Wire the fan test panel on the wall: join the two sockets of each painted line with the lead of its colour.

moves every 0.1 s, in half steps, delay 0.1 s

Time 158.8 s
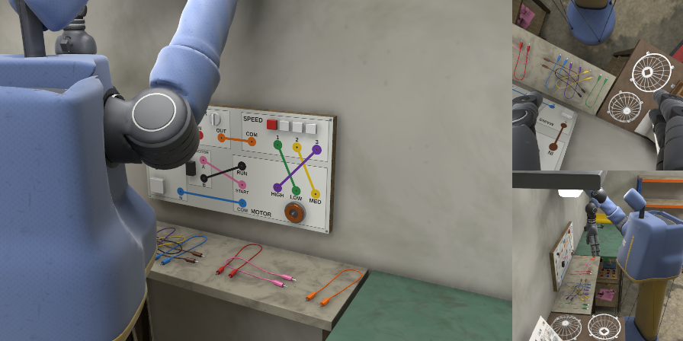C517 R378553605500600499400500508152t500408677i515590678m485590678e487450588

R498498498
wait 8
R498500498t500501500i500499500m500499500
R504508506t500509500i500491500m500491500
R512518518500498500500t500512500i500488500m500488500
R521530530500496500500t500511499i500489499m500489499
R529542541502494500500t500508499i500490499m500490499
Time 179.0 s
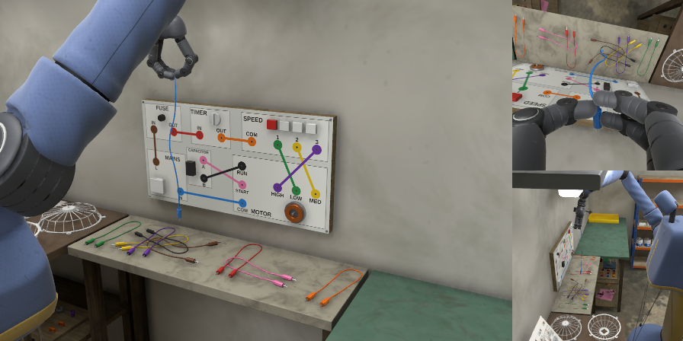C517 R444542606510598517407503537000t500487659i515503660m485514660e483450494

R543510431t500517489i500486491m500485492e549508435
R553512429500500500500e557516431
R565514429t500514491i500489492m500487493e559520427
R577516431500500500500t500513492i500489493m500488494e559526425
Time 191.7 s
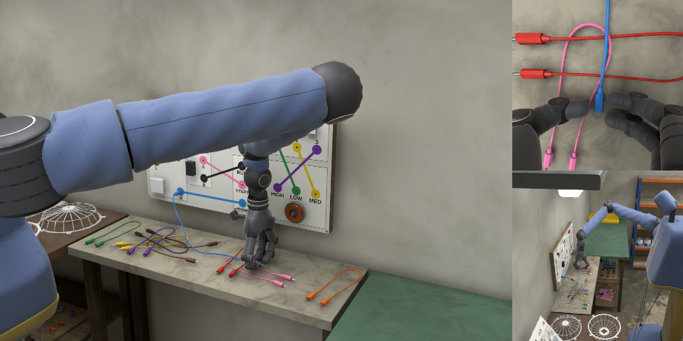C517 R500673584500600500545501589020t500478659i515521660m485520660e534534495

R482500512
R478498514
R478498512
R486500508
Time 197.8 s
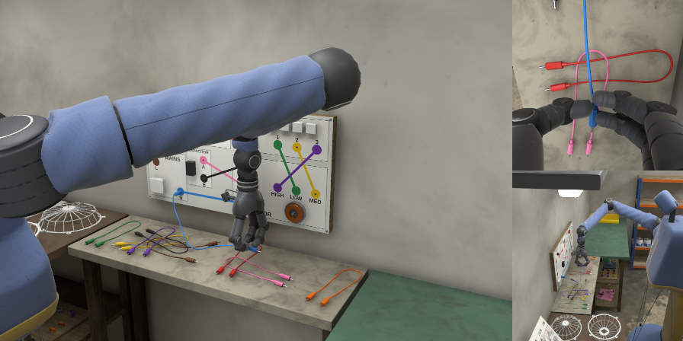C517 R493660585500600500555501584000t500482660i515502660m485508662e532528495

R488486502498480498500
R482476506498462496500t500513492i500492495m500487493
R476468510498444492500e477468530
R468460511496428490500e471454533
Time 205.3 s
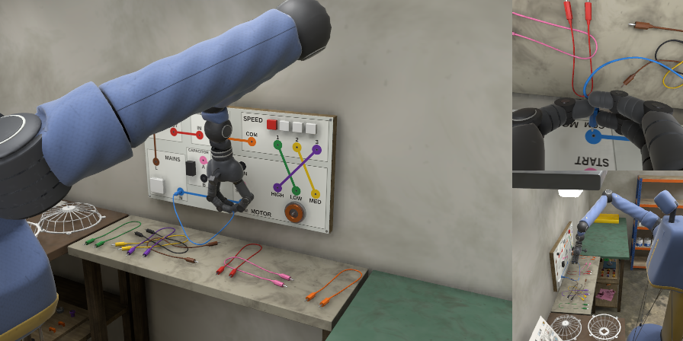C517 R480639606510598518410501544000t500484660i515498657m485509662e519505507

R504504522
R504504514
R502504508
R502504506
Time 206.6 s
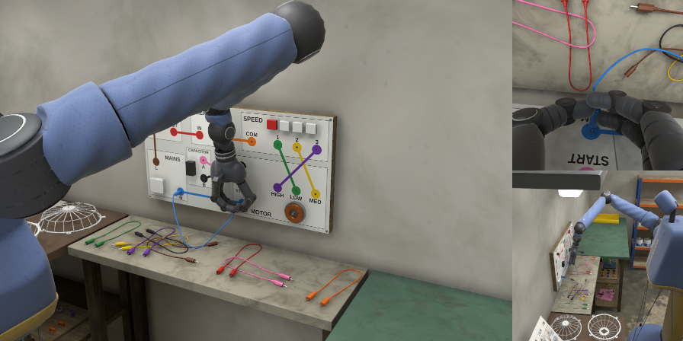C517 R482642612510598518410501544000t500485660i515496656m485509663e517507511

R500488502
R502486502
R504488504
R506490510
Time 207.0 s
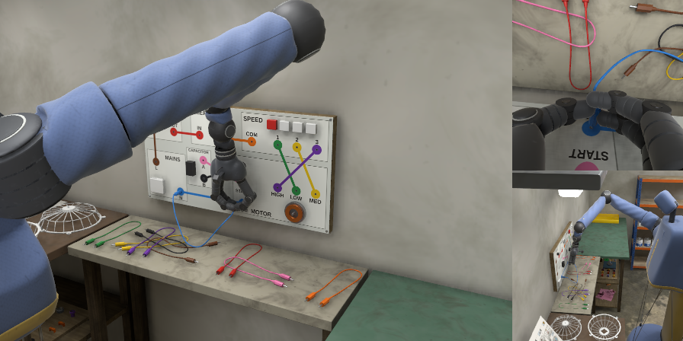C517 R482640612510598518410501544000t500486660i515496656m485510663e517507511

R506492514
R508492518502502498500
R512494520
R510496518
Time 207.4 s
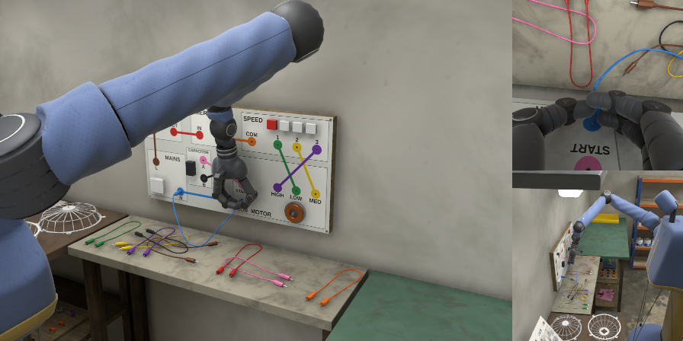C517 R483640614510598518410501544000t500486660i515495656m485510664e517507511

Rt500525480i500489492m500472481
hold
hold
hold
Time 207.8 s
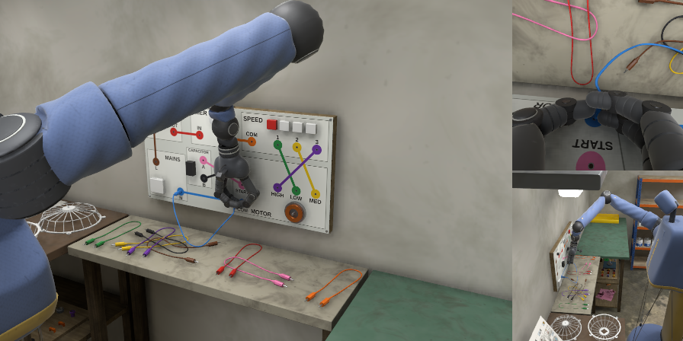C517 R484640615510598518411501545000t500486660i515495656m485511665e516507512

R496498502t500520486i500492494m500477485
R496498500t500507496i500497498m500492496
Rt500499500i500501500m500501500
R496498500t500498500i500502500m500502500
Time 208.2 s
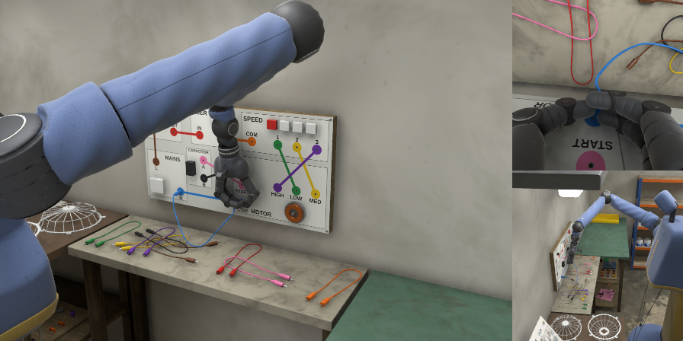C517 R484640615510598518411501545000t500485660i515495656m485511665e517507512

Rt500497500i500504500m500504500
R496496498t500495500i500506501m500505500
R490486488t500489501i500518503m500511497
R483476474t500493500i500520504m500508496
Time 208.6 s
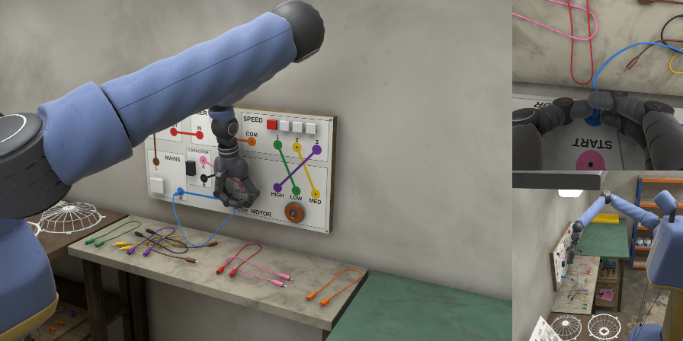C517 R484639614510598518411501545008t500479660i515502656m485517664e517506511

R471472453t500498499i500519503m500505497e508480474
R465476441t500502499i500510502m500501498e511480470
R477482458500498500500i500505501m500499499
R496488486498496500500
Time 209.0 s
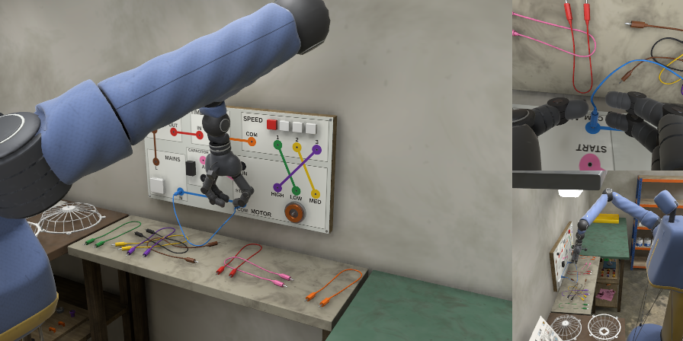C517 R478634605511598519411501545021t500477659i515519659m485521661e518502506

R512494514
R515496530498498500500
R510498522
R502496506
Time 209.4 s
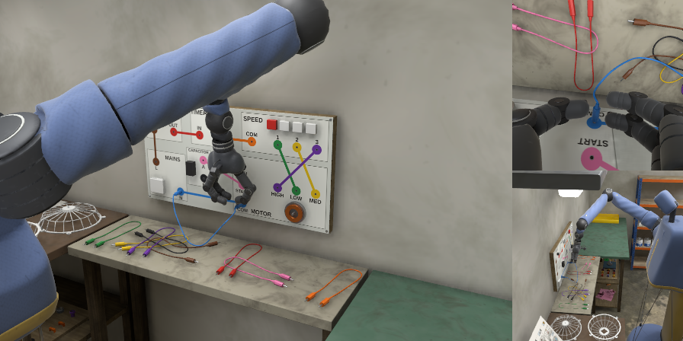C517 R481634608510598518410501543020t500478659i515520660m485521660e518502506

hold
hold
R500510506
R506524514
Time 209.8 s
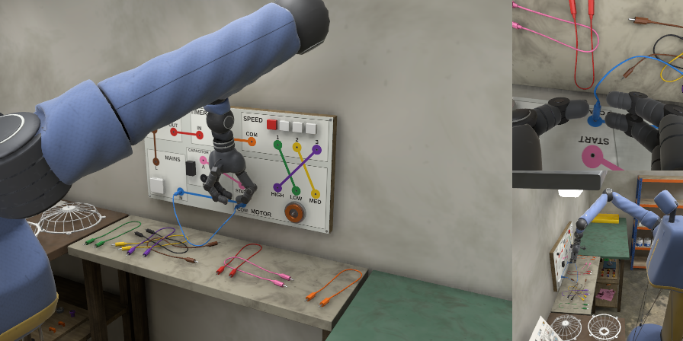C517 R481634608510598518410501543020t500478659i515520660m485521660e518503507

R506530514e500520514
R502528508502500500500
R498514502
R498502498
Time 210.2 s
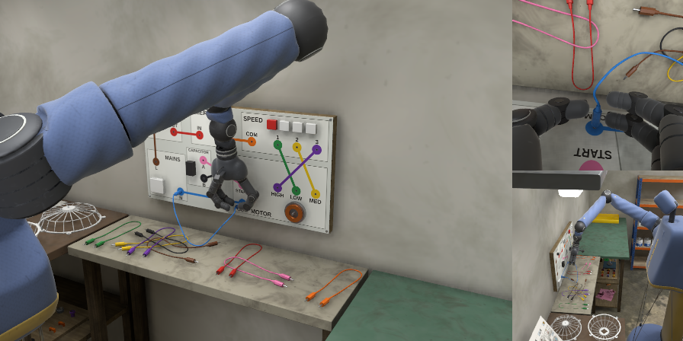C517 R483640611510598518410501543020t500478659i515520660m485521660e518506509

hold
hold
Rt500505500i500496501m500495500
Rt500506500
Ri500495500m500495500
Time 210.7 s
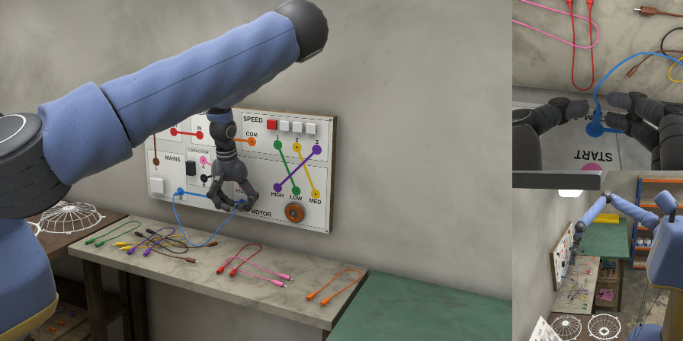C517 R483640611510598519410501543018t500479659i515520660m485520660e518506509

Rt500504500i500494500m500495500
Rt500503500i500494500m500495500
Rt500503500i500495500m500495500
Rt500504500i500494500m500494500
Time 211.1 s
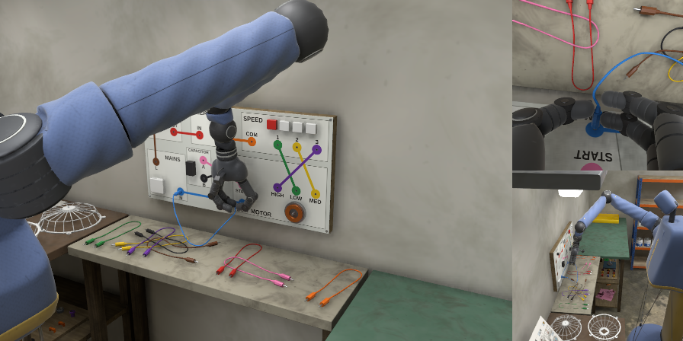C517 R483640611510598519410501543006t500485659i515513661m485514661e518506509

Rt500504500m500500499
R498496500t500503497i500497498m500496497
R504496508t500512491i500491494m500488493
R508494516t500519484i500485489m500481488
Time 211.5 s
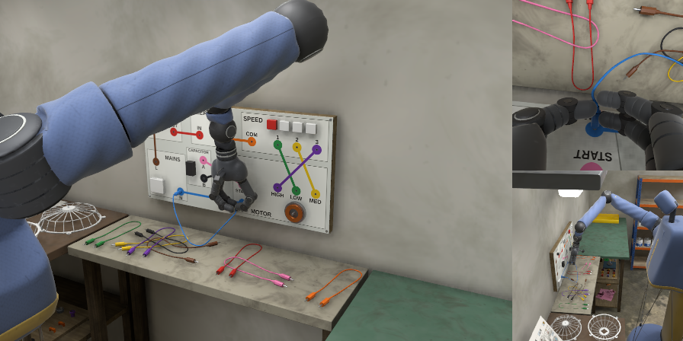C517 R483640611510598519410501543000t500488659i515507660m485513661e518506509

R508496520t500523483i500484489m500477486
R510498520i500487492m500476486
R510496516
R512498514t500523483m500475486
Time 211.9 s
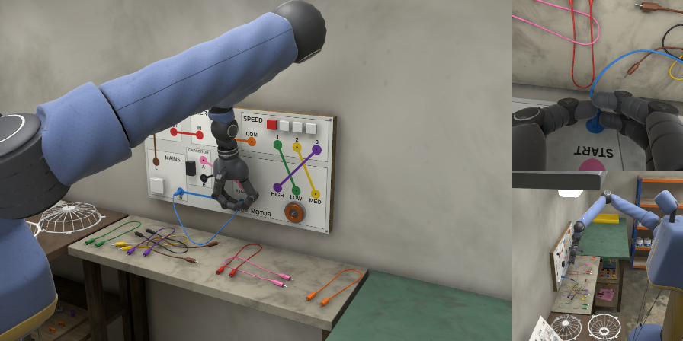C517 R484640612510598518409501542000t500489658i515502657m485514661e518507510

R514498512i500486491
R516498512m500474485
hold
hold
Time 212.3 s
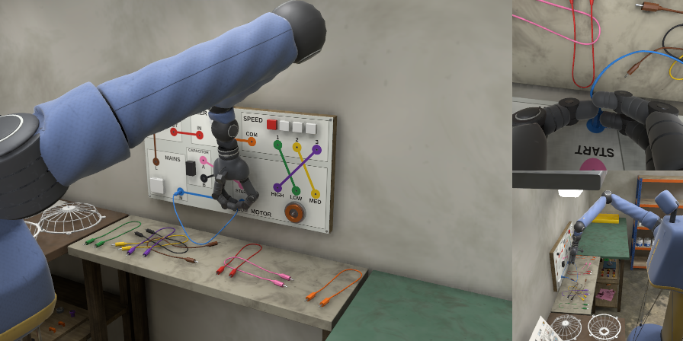C517 R484640612510598519409501542000t500490659i515503657m485514662e518507510

R506498506t500520484i500488492m500476486
R498496500t500508492i500500497m500488492
R496496500t500494498i500513502m500501497
Rt500488500i500518503m500507498
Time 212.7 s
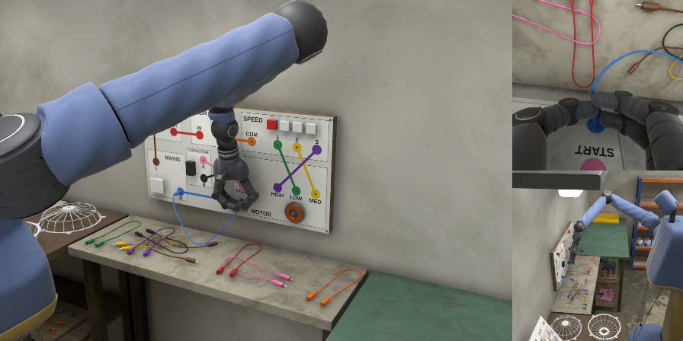C517 R484640612510598519409501542000t500489658i515503657m485514661e518507509

Rt500487502i500518504m500508500
R496492496t500490502i500509501
R488484486t500497500i500503500m500502500e498490496
R481474472t500501500
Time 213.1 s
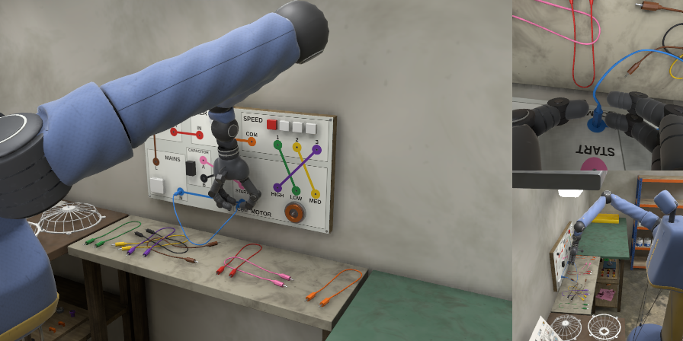C517 R484640612510598519410501543022t500477659i515521660m485521660e518507509

R471472453m500499500
R463480441
R451488453498492500500e502490488
R440498477496484502500e492494510
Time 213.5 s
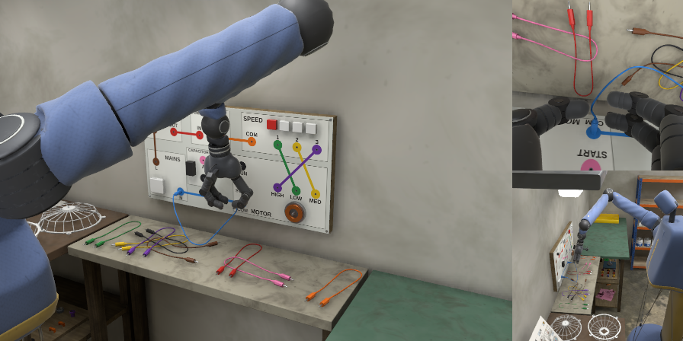C517 R477635601510598519409501542020t500478659i515521660m485521660e520503504

R428506509494472502500e479502536
R417512532494462502500e467508557
R401516548492452502500e453508575
R387518554490446502500e438510587
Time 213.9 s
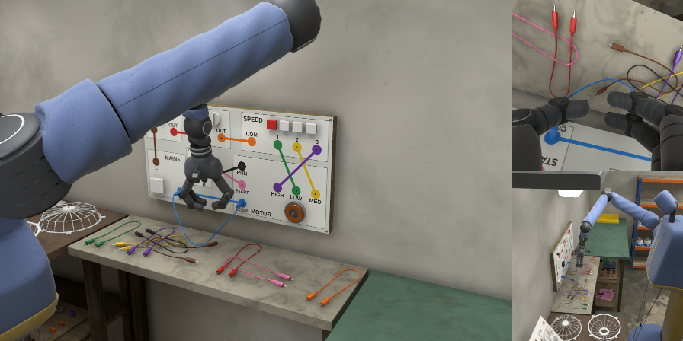C517 R461637605505598517402501519020t500478659i515521660m485520660e515501511

R379518558492442500500e426514595
R379518560492442500500e418512594
R379518560492442500500e408510594
R379520560492440498500e398512592
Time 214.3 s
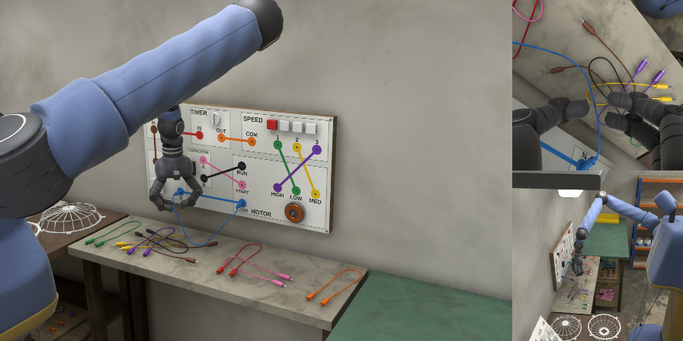C517 R435642618498599510403501475020t500478659i515521660m485520660e498502532

R379520558492442498500e388512588
R381518556494444496500
R395514550496450496500
R411512540496458496500
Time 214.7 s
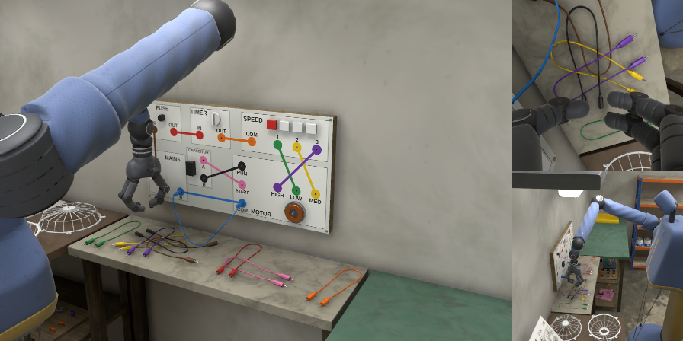C517 R408647630498600503424500435020t500478659i515521660m485520660e472504551

R435508531498470498500e423510539
R456506521500480498500
R478502508500490498500
R494498502
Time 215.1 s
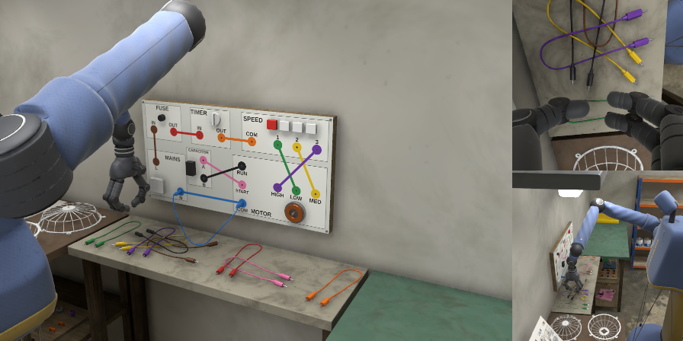C517 R396649636500600500439500421020t500478659i515521660m485520660e454505560

hold
hold
R498498498
hold
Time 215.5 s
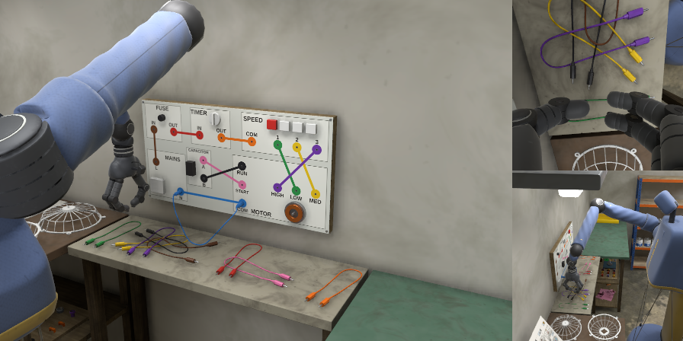C517 R396649636500600500439500421020t500478659i515521660m485520660e453505561

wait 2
R500500498500498500500
hold
R498498500
hold
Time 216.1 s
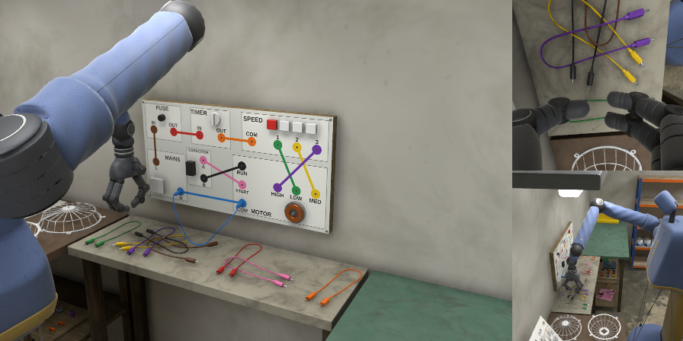C517 R396649636500600500440500420020t500478659i515521660m485520660e454505561

R500506498498502496500
R508522496496502488500e472522519
R516544496492502478500e459554533
R524566496489504470500e447588545
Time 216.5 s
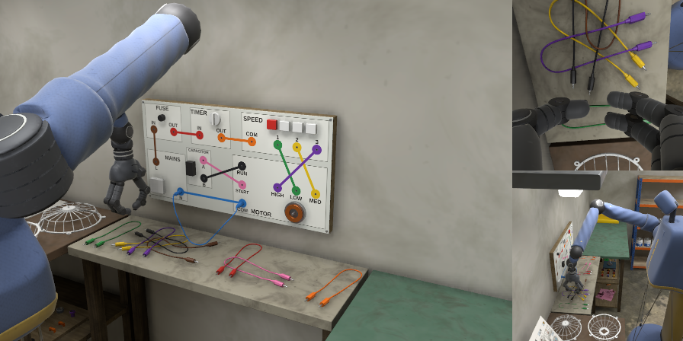C517 R399654636508600497439503421020t500478659i515521660m485520660e449510564

R524574494489504468500e435586543
R520564494492504476500
R516548494496502484500
R512534494e484542514
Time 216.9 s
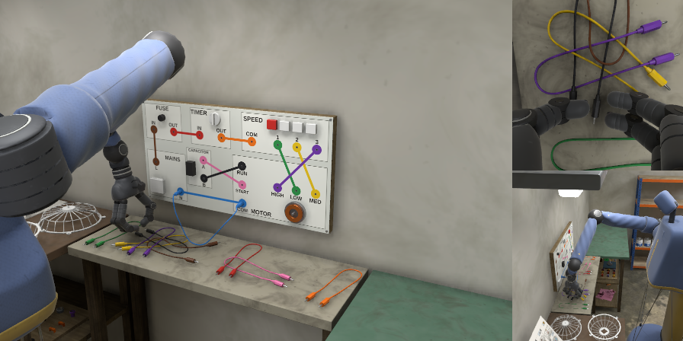C517 R404668635524597490438508422020t500478659i515521660m485520660e440523570

R506520494500500496500e498534508
Re500520504
hold
hold
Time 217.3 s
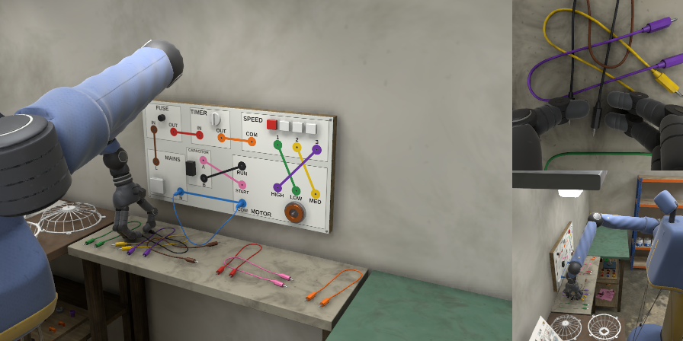C517 R405672635526596490438509422020t500478659i515521660m485520660e439528572

hold
R500500498510498508500
R502502496522494518500
R502502492526494522500
R502504494524494522500
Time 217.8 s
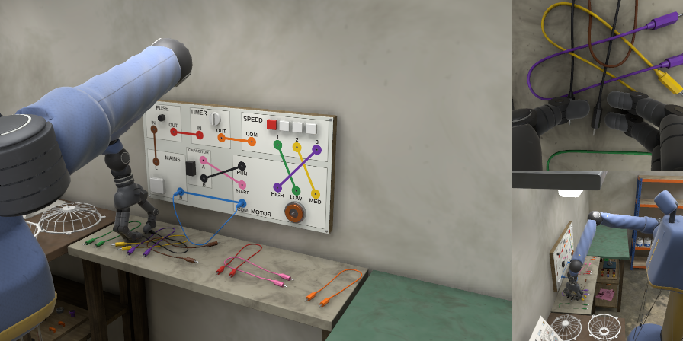C517 R405672635519598501439512422020t500478659i515521660m485520660e453527567

R498506496516496514500
R496508498
R494506500
Ri500500501
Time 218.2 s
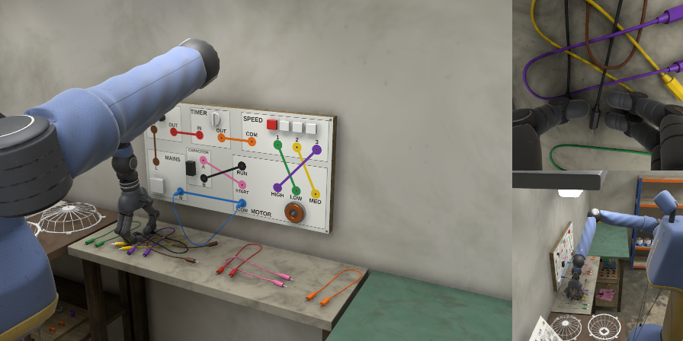C517 R405674634510599510440514422019t500478659i515521659m485519659e461527564

Rm500502502
hold
Rt500504500i500497501m500498502
R498504500500500500500t500505500i500496501m500496501
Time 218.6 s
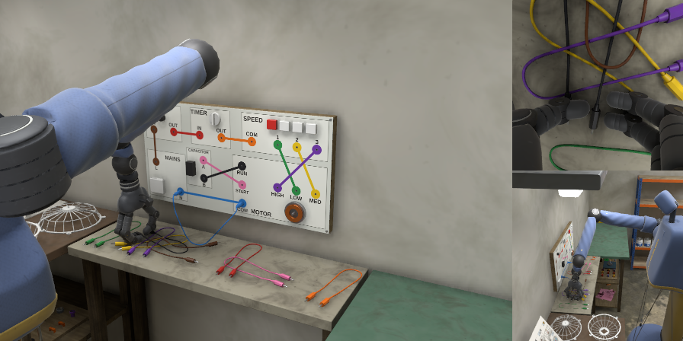C517 R405674634510599510440514422019t500478659i515520659m485519659e462527564

Rt500505500i500496501
Rt500504500i500495501m500496501
Rt500503500i500495500m500496501
Rt500504500i500495500m500496500
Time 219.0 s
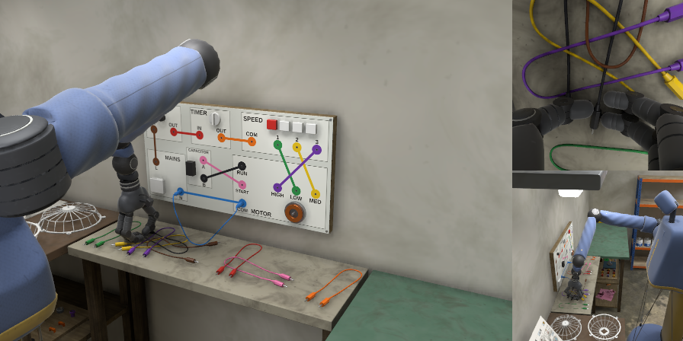C517 R405674634510599510439514422009t500483659i515516660m485515660e462528564

Rt500499500i500495500m500501500
R498504498i500495500m500501500
Ri500495499
Ri500495500
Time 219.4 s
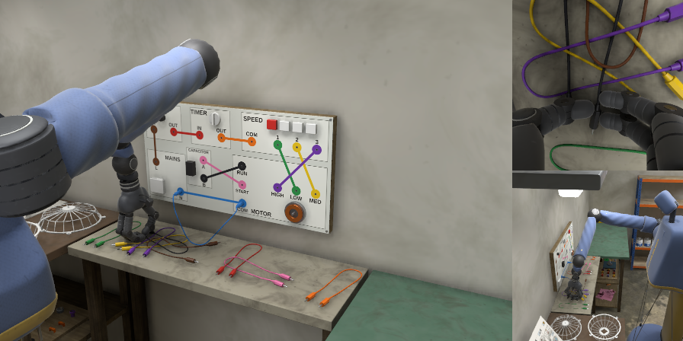C517 R405674634510599510439514422006t500484659i515510660m485513659e462528564

Ri500495500
Ri500495500
Rt500506497i500497497m500497499
Rt500515491i500490493m500490495
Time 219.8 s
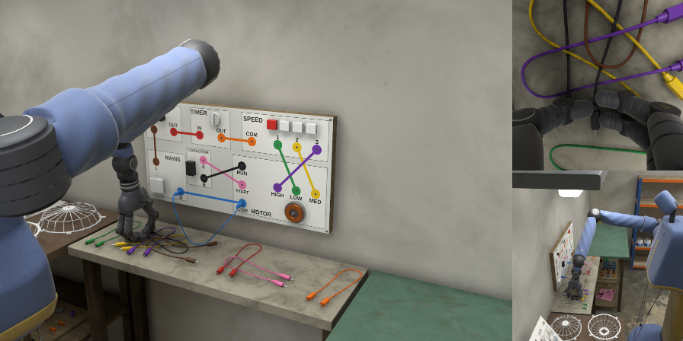C517 R405674634510599510439514422004t500483659i515506661m485513659e462528564

Rt500523485i500484488m500483490
Rt500523484i500483488m500481489
R498500498t500523484i500484489m500480490
R498484498
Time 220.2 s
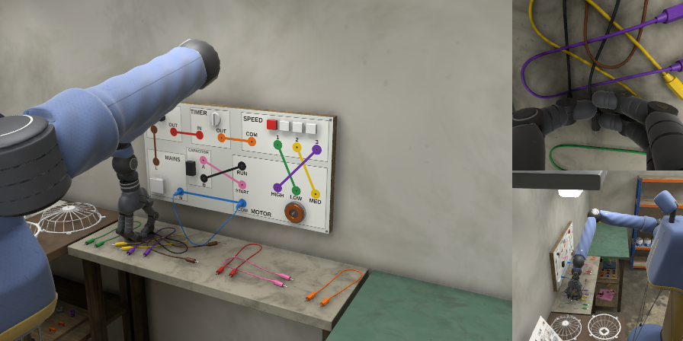C517 R405674634510599510439514422000t500487658i515502658m485513658e462528564

R498462498500502500500i500484489
R498434496500506502500t500523483i500483489m500479489e506460488
R500410494500512502500
R508388492500524504500
